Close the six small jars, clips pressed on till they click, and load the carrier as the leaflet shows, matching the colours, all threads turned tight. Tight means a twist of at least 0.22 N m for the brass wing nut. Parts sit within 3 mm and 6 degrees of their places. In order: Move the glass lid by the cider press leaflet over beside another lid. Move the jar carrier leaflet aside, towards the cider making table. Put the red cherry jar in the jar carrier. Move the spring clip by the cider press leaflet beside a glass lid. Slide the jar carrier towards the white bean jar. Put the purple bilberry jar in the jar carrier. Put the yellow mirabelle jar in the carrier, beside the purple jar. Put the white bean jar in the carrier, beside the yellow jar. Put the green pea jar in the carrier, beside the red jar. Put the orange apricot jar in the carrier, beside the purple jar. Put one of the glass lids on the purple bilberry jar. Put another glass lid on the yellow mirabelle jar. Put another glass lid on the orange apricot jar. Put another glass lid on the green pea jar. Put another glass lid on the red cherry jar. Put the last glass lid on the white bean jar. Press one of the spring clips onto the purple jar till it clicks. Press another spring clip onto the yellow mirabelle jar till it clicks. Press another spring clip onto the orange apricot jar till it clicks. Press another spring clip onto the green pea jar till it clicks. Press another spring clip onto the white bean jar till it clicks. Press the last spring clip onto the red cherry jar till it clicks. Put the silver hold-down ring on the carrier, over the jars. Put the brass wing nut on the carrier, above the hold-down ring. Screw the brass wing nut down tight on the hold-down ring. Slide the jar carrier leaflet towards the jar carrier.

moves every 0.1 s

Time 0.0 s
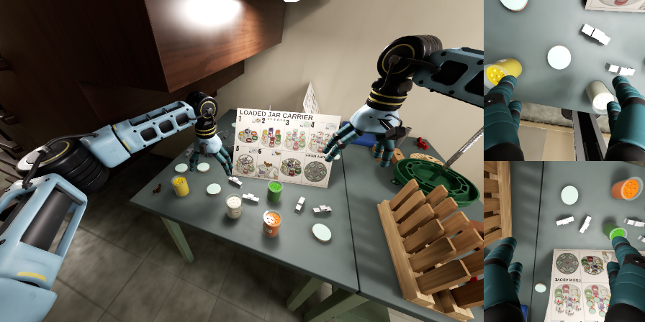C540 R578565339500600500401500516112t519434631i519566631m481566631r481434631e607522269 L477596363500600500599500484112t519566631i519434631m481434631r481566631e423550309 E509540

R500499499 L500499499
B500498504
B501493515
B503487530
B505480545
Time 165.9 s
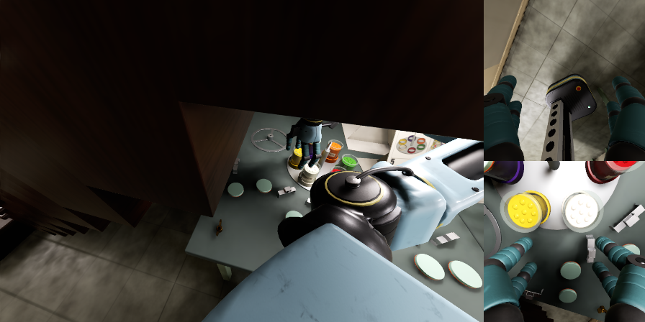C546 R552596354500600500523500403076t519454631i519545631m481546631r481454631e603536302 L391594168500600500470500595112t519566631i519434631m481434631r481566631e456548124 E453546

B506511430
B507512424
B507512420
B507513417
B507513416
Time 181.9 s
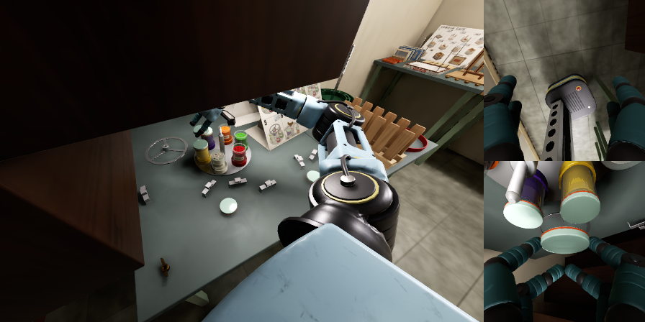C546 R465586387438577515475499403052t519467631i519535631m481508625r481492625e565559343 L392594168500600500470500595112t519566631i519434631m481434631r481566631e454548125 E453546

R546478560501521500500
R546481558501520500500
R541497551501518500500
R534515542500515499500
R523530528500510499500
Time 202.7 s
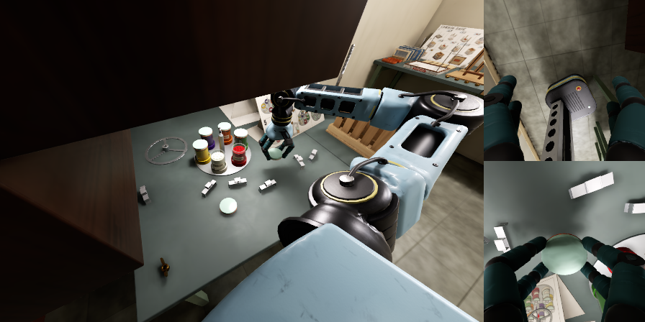C546 R531602366501600500402501481040t519472630i519528631m481528631r481472631e594543323 L391594168500600500470500595112t519566631i519434631m481434631r481566631e454548125 E453546

R424482521500490501500
R427482520501490501500
R437485517501492501500
R451487513501493500500
R470492507
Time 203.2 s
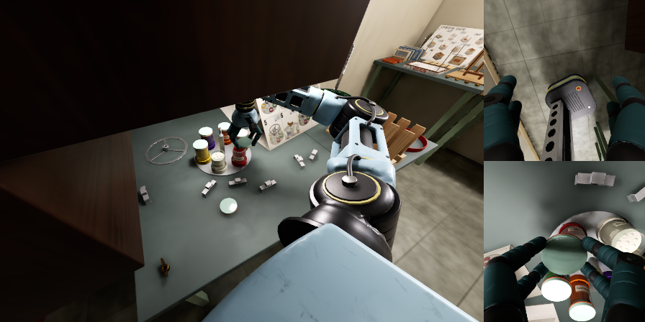C546 R505596374500600499405500468040t519472630i519528631m481528631r481472631e572555341 L392594168500600500470500595112t519566631i519434631m481434631r481566631e454548125 E453546

R485495503
hold
hold
hold
hold
R501505500
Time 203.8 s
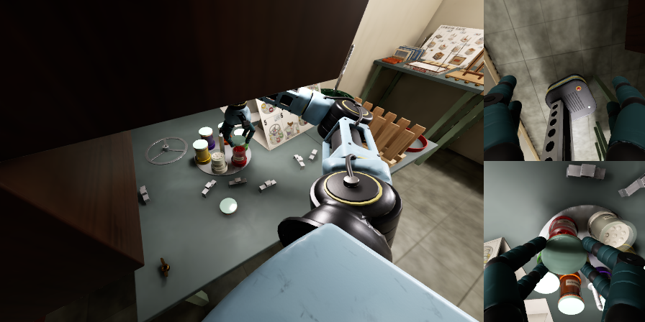C546 R500595375501600500406500467040t519472630i519528631m481528631r481472631e567557343 L392594168500600500470500595112t519566631i519434631m481434631r481566631e454548125 E453546

R502511500500500501500
R503515501
R503516501
R502514500
R501511500
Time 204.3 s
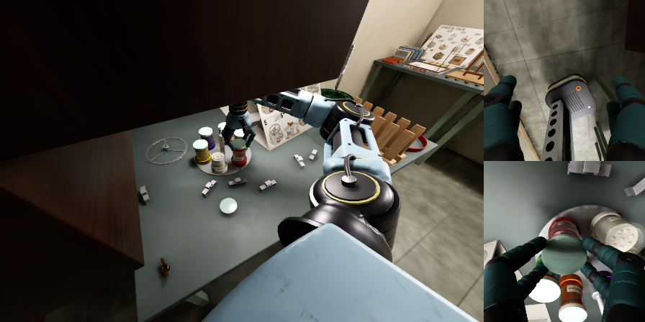C546 R501600375500600500406500467040t519472630i519528631m481528631r481472631e569557342 L392594168500600500470500595112t519566631i519434631m481434631r481566631e454548125 E453546

R501510499
R501510499
hold
hold
hold
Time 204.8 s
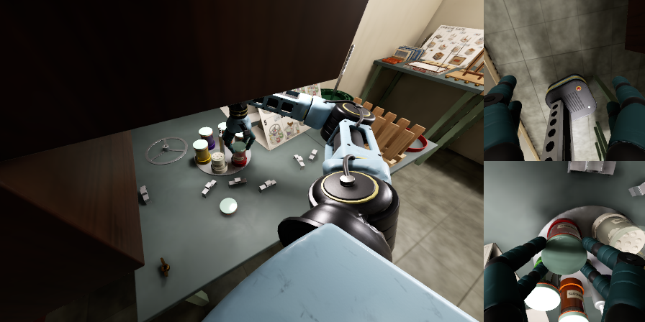C546 R501603375500600500406500467040t519472630i519528631m481528630r481472631e569558342 L392594168500600500470500595112t519566631i519434631m481434631r481566631e454548125 E453546

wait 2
Rt499510498i500483496m500483496r500517496
Rt500503499i500494499m500494499r500506499
Rt500499500i500501500m500501500r500499500
Rt500497500i500503500m500503500r500497500
R501501500t500496500i500504500m500504500r500496500
hold
Rt500499500
Rt500499500i500502500
R500497499m500501500r500499500
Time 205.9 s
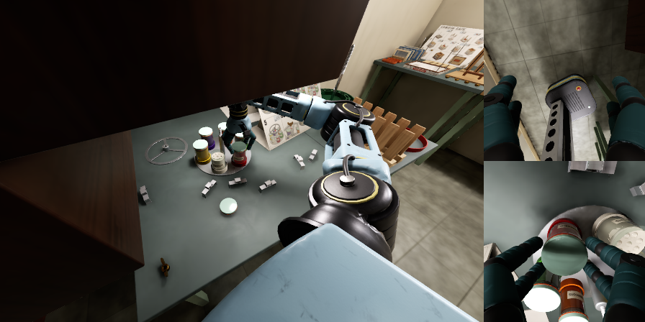C546 R501604375500600500406500467050t519467630i519533631m481533631r481467631e569558342 L392594168500600500470500595112t519566631i519434631m481434631r481566631e454548125 E453546

R500489499t499499501
R500480497500499500500
R499475488500496500500
R497477475500491500500t500495500i500505500m500506500r500495500
R494489458500484500500
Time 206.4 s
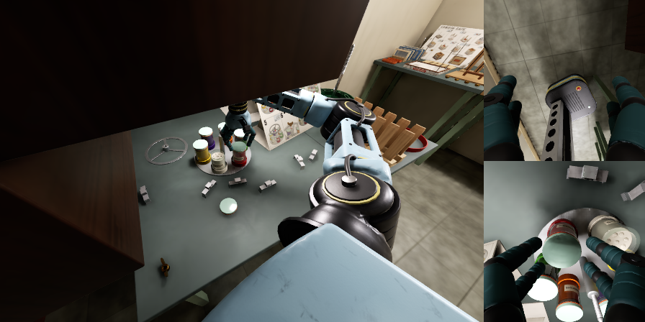C546 R500597372500600500407500463054t518465631i519535631m481535631r481465631e569557342 L392594168500600500470500595112t519566631i519434631m481434631r481566631e454548125 E453546

R492502444500479500500
R491512435500475500500
R490517430499473500500
R490518428499473500500
R490518428499473500500
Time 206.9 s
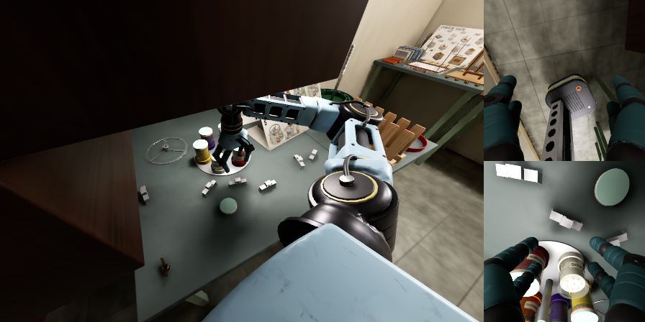C546 R497600349500600501423501436061t519461631i519538631m481539631r481462631e572556341 L392594168500600500470500595112t519566631i519434631m481434631r481566631e454548125 E453546

R490518430499474500500
R491518434498475500500
R493520448498480500500
R496522465498486500500
R498517481
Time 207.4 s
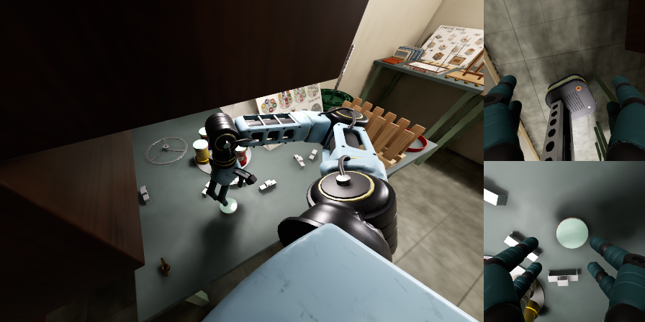C546 R493608326500600501446501416061t519461631i519538631m481539631r481462631e567561343 L392594168500600500470500595112t519566631i519434631m481434631r481566631e454548125 E453546

R500510491
hold
hold
hold
hold
R501509498
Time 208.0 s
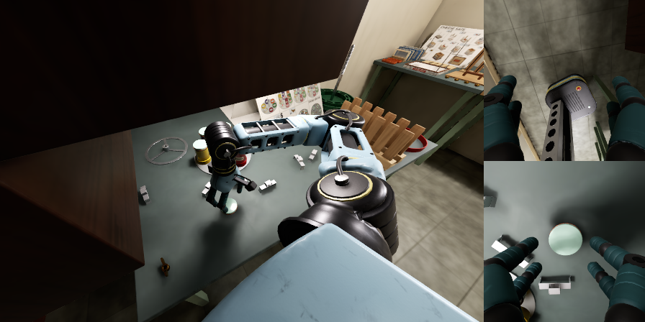C546 R493611323500600500449500414061t519461631i519538631m481539631r481462631e567562343 L392594168500600500470500595112t519566631i519434631m481434631r481566631e454548125 E453546

R501518497
R501525497
R500526498t500505500i500496500m500495500r500504500e499505499
R500525499i500493500m500493500r500507500e500502500
R501522499i500495500m500495500r500505500e500504499
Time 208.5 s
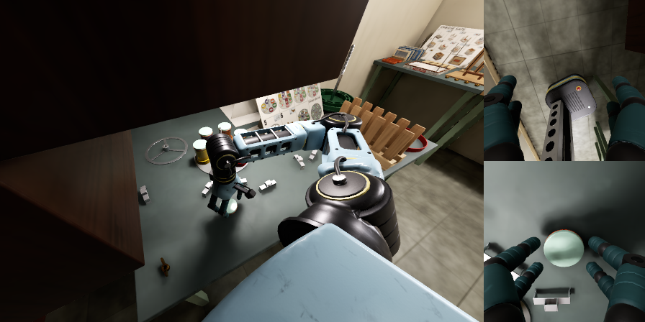C546 R493619322500600499449500414055t519465631i519536631m481536631r481465631e567564342 L392594168500600500470500595112t519566631i519434631m481434631r481566631e454548125 E453546

R501515500t500509500i500492500m500492500r500508500e500503499
Rt500506499i500492499m500492499r500508499
R501503500t500504500i500496500m500496500r500504500
Rt500502500i500497500m500497500r500503500
Rt500508499i500488498m500488498r500511498
Rt500514497i500479495m500479495r500521495
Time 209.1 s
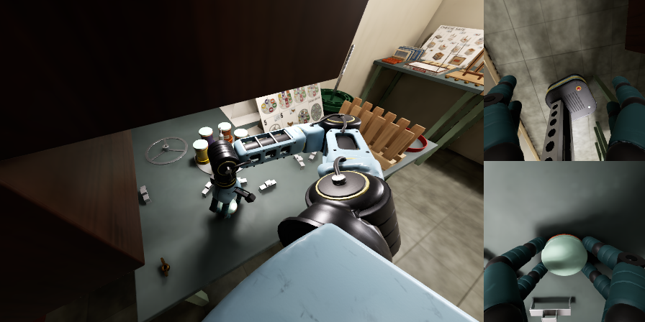C546 R493623323500600500449500414040t519472631i519528631m481529631r481471631e567565342 L392594168500600500470500595112t519566631i519434631m481434631r481566631e454548125 E453546

Rt500515496i500477493m500477493r500523493
R501498500
R501486500
R500471501
R498456508501503500500
R495449518501508500500
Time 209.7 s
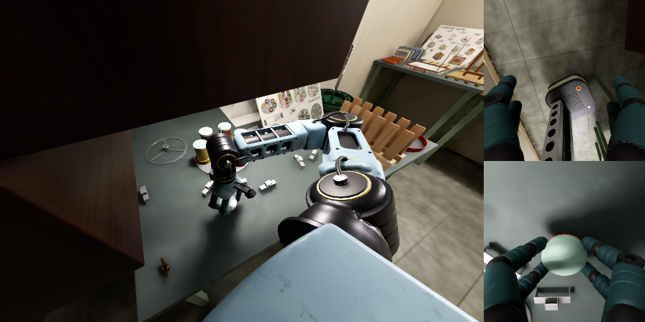C546 R493616323500600500448500415039t519473630i519528631m481528630r481472630e567563342 L392594168500600500470500595112t519566631i519434631m481434631r481566631e454548125 E453546

R490454537500517500500
R485463554500525500500
R482472566500531500500
R481477571500533500500
R481479572500533500500
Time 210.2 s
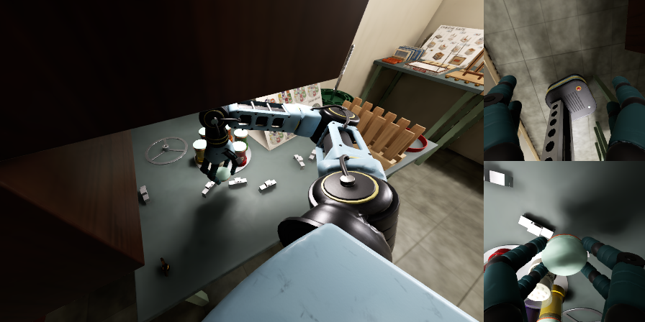C546 R487601343500600500424500435039t519473630i519528631m481528630r481472630e562561344 L392594168500600500470500595112t519566631i519434631m481434631r481566631e454548125 E453546

R482480569501532500500
R485484558501527500500
R489488544502521500500
R494492526
R498496513
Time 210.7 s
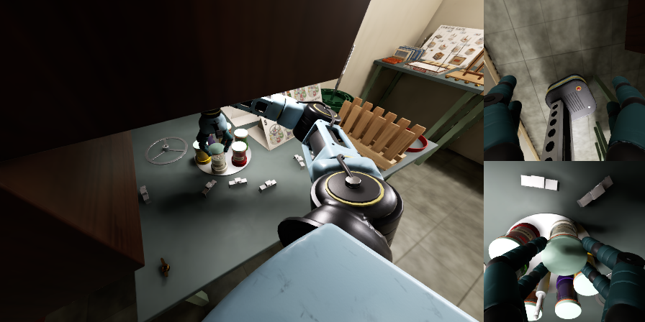C546 R481595364500600499407500465039t519473630i519528631m481528630r481472630e553561347 L392594168500600500470500595112t519566631i519434631m481434631r481566631e454548125 E453546

hold
R500499501
hold
hold
R501505500
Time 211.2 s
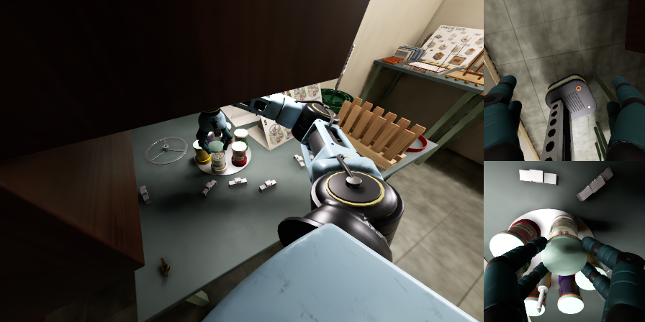C546 R481595366500600500406500466039t519473630i519528631m481528630r481472630e552561347 L392594168500600500470500595112t519566631i519434631m481434631r481566631e454548125 E453546

R501511500
R502515500
R502515500
R502513499
R501512499
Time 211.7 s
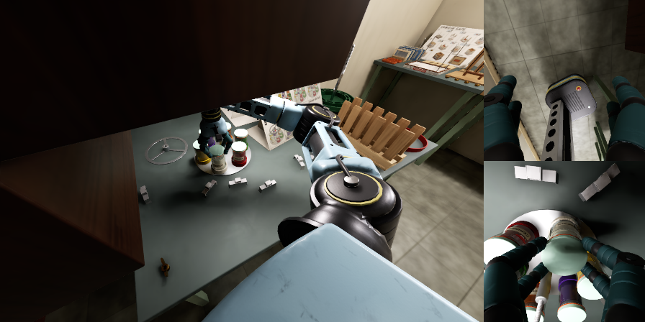C546 R481601366500600500406500466039t519473630i519528631m481528630r481472630e553562346 L392594168500600500470500595112t519566631i519434631m481434631r481566631e454548125 E453546

R501511499
R501510500
R501507500
hold
hold
hold
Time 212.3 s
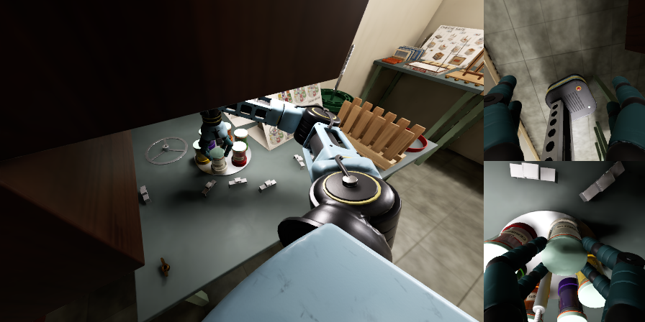C546 R481604366500600500406500466039t519473630i519528631m481528630r481472630e554563346 L392594168500600500470500595112t519566631i519434631m481434631r481566631e454548125 E453546

hold
Rt499510498i501483496m501483496r501517496
Rt500503499i500494499m500494499r500506499
Rt500499500i500501500m500501500r500499500
Rt500497500i500503500m500503500r500497500
Rt500496500i500505500m500505500r500496500
hold
Rm500502500
Rt500498500
R501497499r500499500
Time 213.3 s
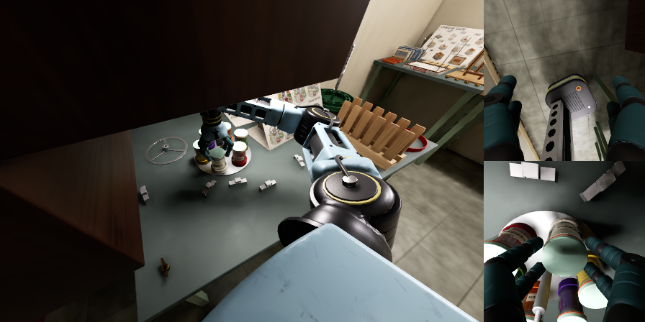C546 R481604366500600500406500466050t519467630i519534631m481534631r481467631e554563346 L392594168500600500470500595112t519566631i519434631m481434631r481566631e454548125 E453546

R501486499i500501500m500501500r500499500
R500475499
R494471500500496502500e493489503
R486474499501491504500t499505500i500495500m500495500r500505500
R471483498502480509500
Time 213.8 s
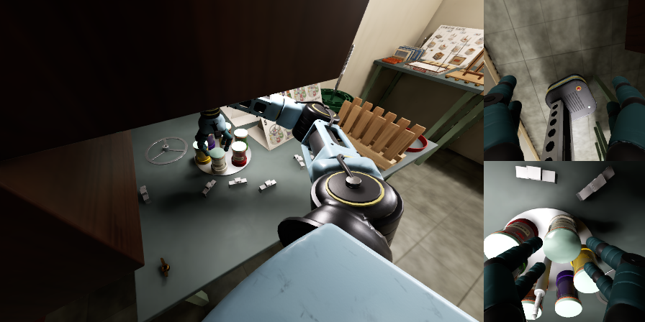C546 R479596366498600501407499463050t519467631i519533631m481533631r481467631e552560347 L392594168500600500470500595112t519566631i519434631m481434631r481566631e454548125 E453546

R456492496504470513500
R443499492506461517500t500504500i500495500m500496500r500504500
R435503488507456520500t500501500i500498500m500498500r500502500
R432506482507453522500t500506499i500490498m500490498r500510498
R432507477507452523500t500502500i500497500m500497500r500503500
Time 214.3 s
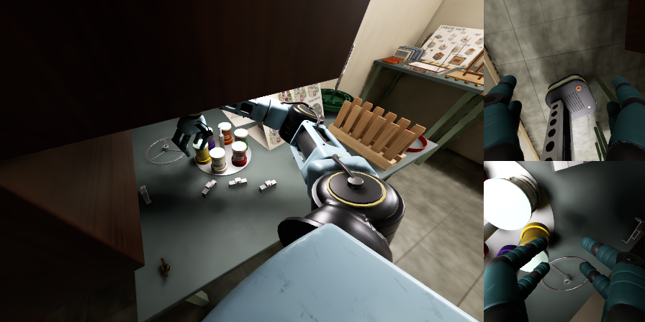C546 R457595363477597501438486423037t518473630i519526631m481526630r481474630e542562347 L392594168500600500470500595112t519566631i519434631m481434631r481566631e454548125 E453546

R434509471507451523500t500507499i500489498m500490498r500511498
R437511467507451523500t500499501i500503501m500502501r500497501
R441515462507451523500i500504501
R446517459507452523500
R453519458507454522500
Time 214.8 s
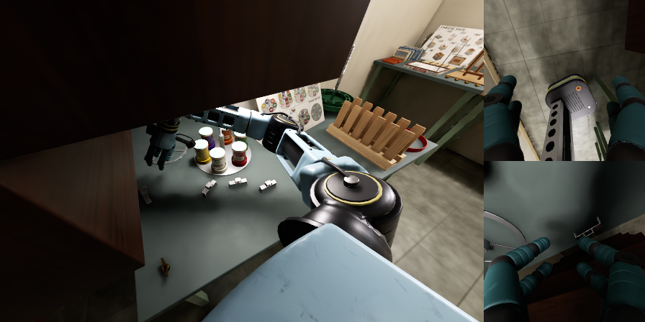C546 R432600350454587484505485401034t518475631i519525631m481525631r481475631e531569345 L392594168500600500470500595112t519566631i519434631m481434631r481566631e454548125 E453546

R461520459507457521500
R470520464506463518500
R478517471504471515500
R487512481503481510500
hold
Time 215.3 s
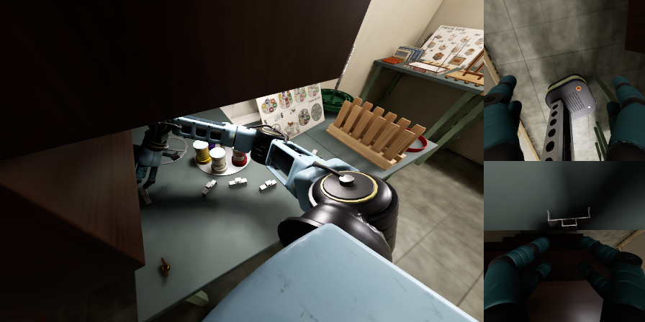C546 R419607336447577466553498415035t518474631i519526631m481525631r481474631e523575341 L392594168500600500470500595112t519566631i519434631m481434631r481566631e454548125 E453546

R499502496
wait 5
R502499500
hold
hold
hold
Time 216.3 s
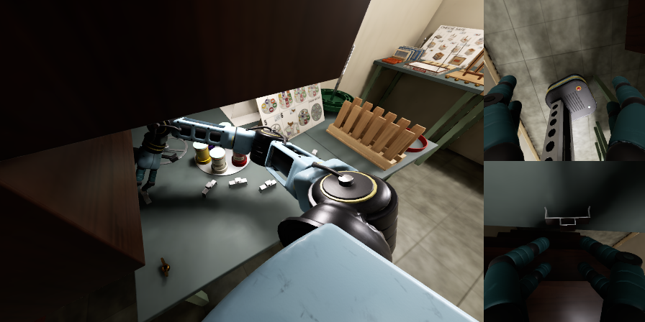C546 R419607335447577465555500417035t518474631i519526631m481525631r481474631e523576341 L392594168500600500470500595112t519566631i519434631m481434631r481566631e454548125 E453546

R501508496
R500517491t500503500i500496500m500497500r500504500
R497523490t500504499i500494499m500494499r500506499
R496524491t500504500i500496500m500496500r500504500
R497517495t500506500i500495500m500495500r500505500
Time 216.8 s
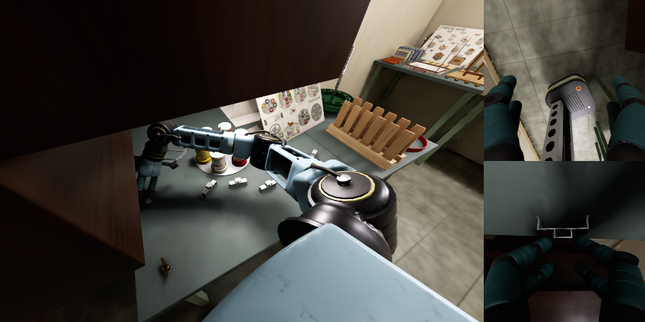C546 R418614332447577464555500417027t518479631i519521631m481521630r481479631e523579340 L392594168500600500470500595112t519566631i519434631m481434631r481566631e454548125 E453546

Rt500505499i500493498m500494498r500507498
R500503499t500503500i500496500m500497500r500503500
Rt500499501m500497501r500503501
Ri500497501
Rt500499500i500496501m500497501r500503501
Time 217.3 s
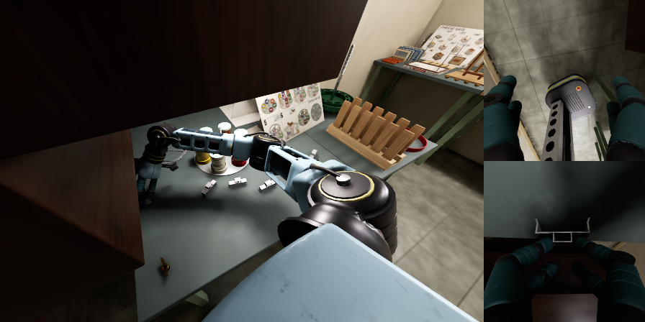C546 R417615332447577465555500417022t518480631i519518631m481516631r481484631e522579340 L392594168500600500470500595112t519566631i519434631m481434631r481566631e454548125 E453546

Ri500496500m500497500r500504500
Rt500501500m500499500r500501500
Rt500508498i500490497m500492497r500509497
Rt500514496i500482493m500484493r500516493
Rt500516494i500477490m500480490r500520490
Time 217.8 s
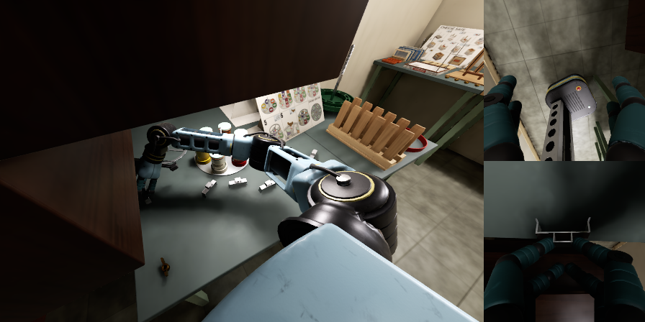C546 R417615332447577464555500417017t518482631i519515630m481506628r481494628e522579340 L392594168500600500470500595112t519566631i519434631m481434631r481566631e454548125 E453546

R501500500i500479490r500514492
R501492500t501515494i500478490m500486493r500513493
R502481501500501500500
R504470509500505500500t500513495i500481492m500490495r500510495
R508465519500512500500t500508498i500488496m500496499r500504499
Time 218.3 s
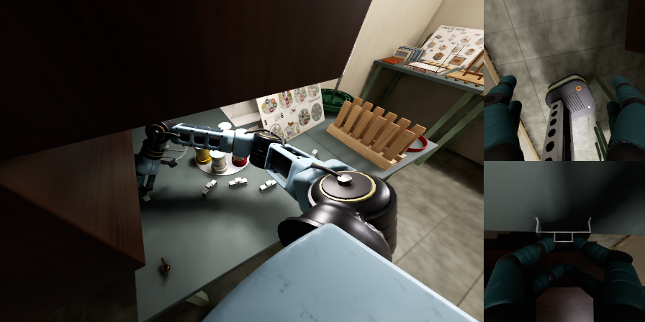C546 R418609333446577466553500415017t519483630i519515630m481506628r481494628e523578340 L392594168500600500470500595112t519566631i519434631m481434631r481566631e454548125 E453546

R513469536500522501500t500506499i500490497m500498500r500502500
R518475551500530500500r500502499
R522479561500536501500t500507498
R524481566500539500500t500508497i500488496m500496498r500504498
R527482566500541501500t500509497i500486495m500494497r500506497
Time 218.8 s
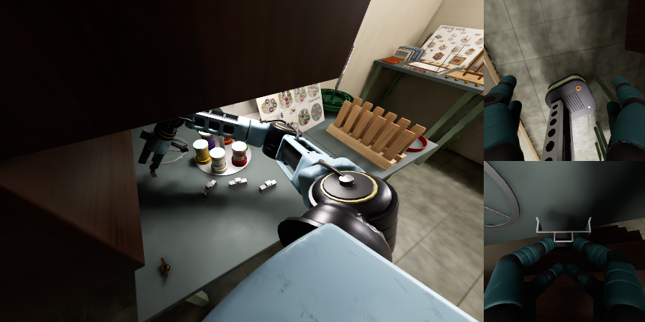C546 R424600355436577492512500401017t519483631i519516631m481506629r481494628e532573344 L392594168500600500470500595112t519566631i519434631m481434631r481566631e454548125 E453546

R530482564500542500500t500511496i500483493m500492496r500508496
R534482561500542500500t500512496i500481492m500490495r500510495
R538481559500542500500t500513495i500479491m500488494r500512494
R543481556500542500500t500515494i501477489m500486493r500514493
R547481554501543500500
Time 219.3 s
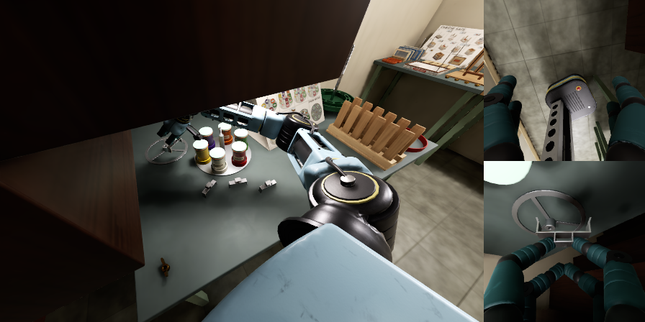C546 R438593379442577527457499410016t519483631i519516631m481505628r481494628e542568346 L392594168500600500470500595112t519566631i519434631m481434631r481566631e454548125 E453546

R551481550501542500500i501477489m500487493
R553482548501542500500i501477489
R552483544501540500500
R548486541500537500500
R538495532500529499500
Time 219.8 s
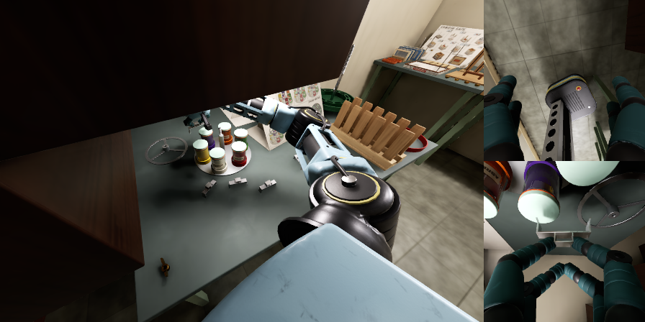C546 R458586398464576554416499445016t519483631i519516631m481505628r481494628e548565347 L392594168500600500470500595112t519566631i519434631m481434631r481566631e454548125 E453546

R527505522500520499500
R515508511501511499500
Rt500512495i501480491m500490494r500511494
R503502501t500507498i501487495m500496498r500504498
Rt500506498i501489496m500498499r500502499
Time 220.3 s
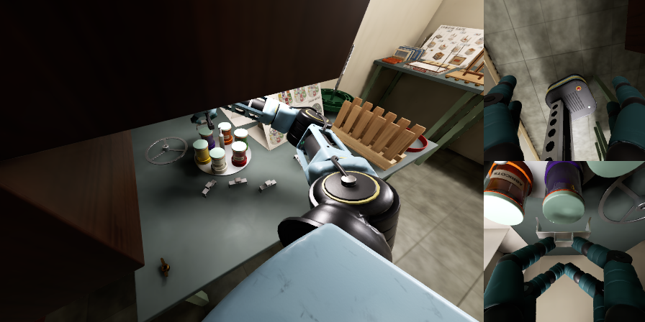C546 R464588403472576558410500457017t519483631i519516631m481506628r481494628e549565346 L392594168500600500470500595112t519566631i519434631m481434631r481566631e454548125 E453546

Ri501489496m500498499
Ri501489496
Ri501489496
Ri502489496
Ri502489496
Ri502489496
R501500499i502489496
Ri502489496
Ri502489496
Ri502489496
Ri502489496
R501501499i502489496
R501504498499499500500i502489496
R502508498499498500500i502489496
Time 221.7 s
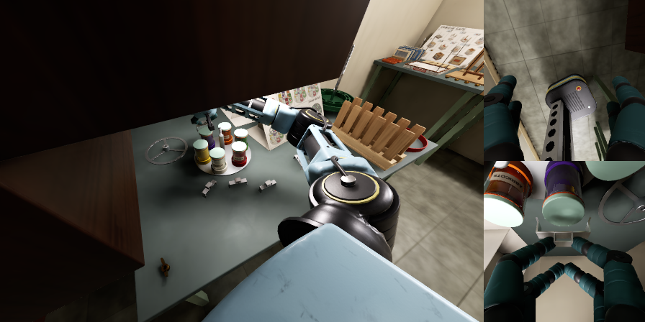C546 R464589402472577558410500457017t519482631i519516631m481507628r481494628e549565346 L392594168500600500470500595112t519566631i519434631m481434631r481566631e454548125 E453546

R502510498i502489496
R501513499i502489496
R501516499i502489496
R501520500i502489496
R501521500i502489496
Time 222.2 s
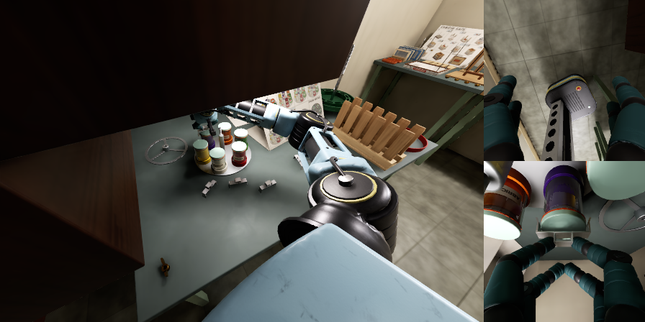C546 R464596402471577557410500455017t519482631i519516631m481507628r481494628e551567346 L392594168500600500470500595112t519566631i519434631m481434631r481566631e454548125 E453546

R501517500i503489496
Ri503489496
Rt500508498i503487495m500495498r500505498
R501511500t500510497i500485495m500493497r500507497
Rt501512496i500483493m500491496r500509496
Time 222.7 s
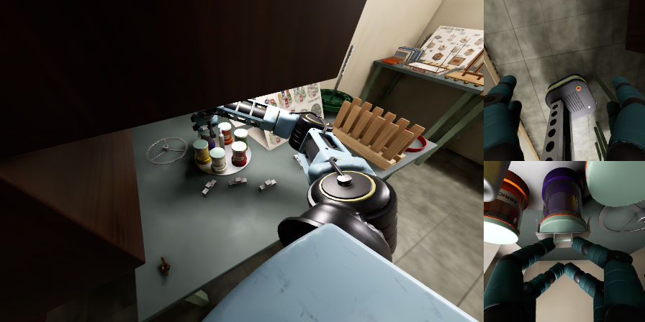C546 R464597403471576558410499456017t518482631i519516631m481506628r481494628e551568346 L392594168500600500470500595112t519566631i519434631m481434631r481566631e454548126 E453546

Rt501513495i500481492m500489494r500511494
Rt501511496i500485494m500491495r500509495
R501505500t500504499i500495498m500497499r500503499e500497501
R501500500t500498500i500501500m500502500r500498500
R501499500t500496500i500503500m500504500r500496500
Rt500494500i500506500m500507500r500493500
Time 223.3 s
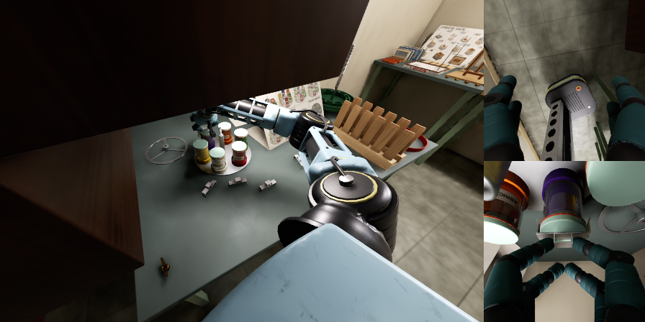C546 R464596402471577557410499456021t518480631i519517630m481509628r481492628e551566346 L392594168500600500470500595112t519566631i519434631m481434631r481566631e454548125 E453546

R502499500t501494501i500507501m500511502r500489502
Rt501496500i500507501m500511502r500489502
Rt501498500i500506501m500508502r500492502
R501498500i500501500m500505501r500495501
R501489500t500502500i500499500m500503501r500497501
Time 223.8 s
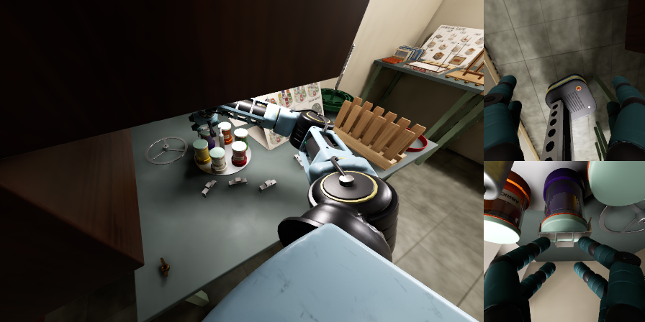C546 R464596402471577557410500455033t519475631i519524631m481521631r481480631e551566346 L392594168500600500470500595112t519566631i519434631m481434631r481566631e454548125 E453546

R501479497500499500500t500503499i500494499m500496499r500503499
R503473485498496499500t500507498i500489497m500490497r500510497
R505474471495492497500t500508498i500487496m500487496r500513496
R507483453492487495500t500503499i500494498m500495498r500505498
R509495438489483493500t500496501i500506501m500507501r500493501
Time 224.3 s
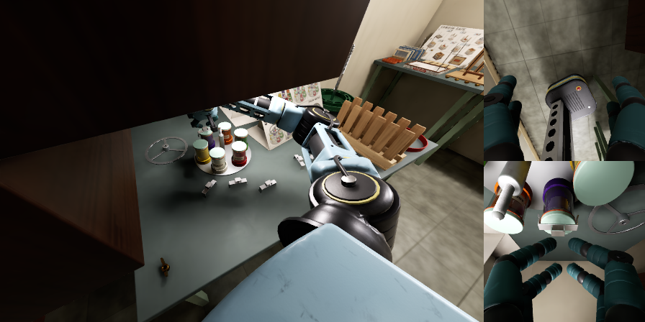C546 R465588393469581550415500448014t519483629i519513628m481511628r481489628e553563346 L392594168500600500470500595112t519566631i519434631m481434631r481566631e454548125 E453546

R511503429487481491500t500491502i500513503m500515503r500485503
R512506425487479490500i500512503r500487503
R512507424487479489500m500508502
R511508423487479488500
R511510424488479488500
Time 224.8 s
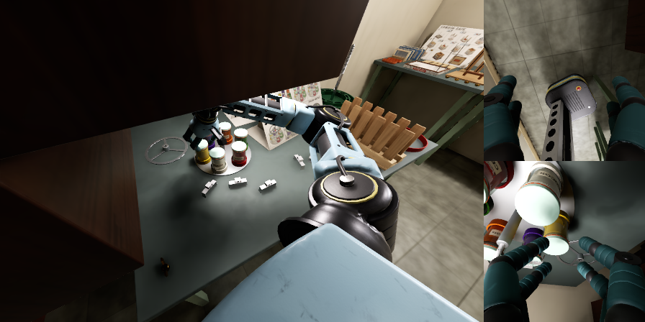C546 R469590363470591528432500426035t519474631i519525631m481525631r481475631e559562345 L392594168500600500470500595112t519566631i519434631m481434631r481566631e454548125 E453546

R511514427489480488500
R510526439491483489500
R508537453493487491500
R505543471495491494500e502508498
R503540484
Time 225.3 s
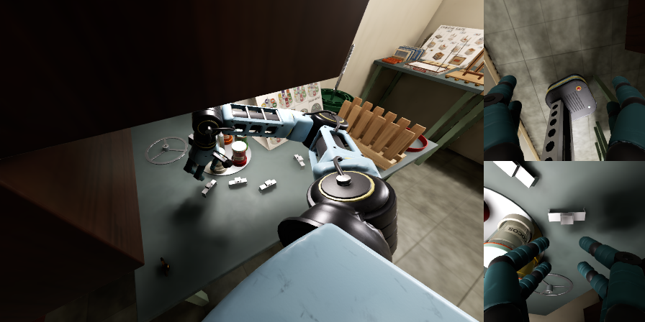C546 R472602342477596514448500415035t519474631i519526631m481525631r481475631e559565345 L392594168500600500470500595112t519566631i519434631m481434631r481566631e454548125 E453546

R502528493
hold
hold
R501501500
hold
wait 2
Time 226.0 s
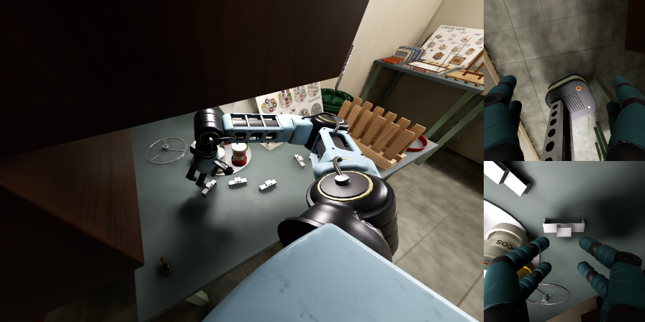C546 R472608341478597513449500414035t519474631i519526631m481525631r481475631e560566344 L392594168500600500470500595112t519566631i519434631m481434631r481566631e454548125 E453546

R499509500
R498518501t500503500i500496500m500497500r500503500
R497525501i500493499m500494499r500506499
R498525502t500504500i500495500m500496500r500504500
R499518501t500506500i500495500m500495500r500505500
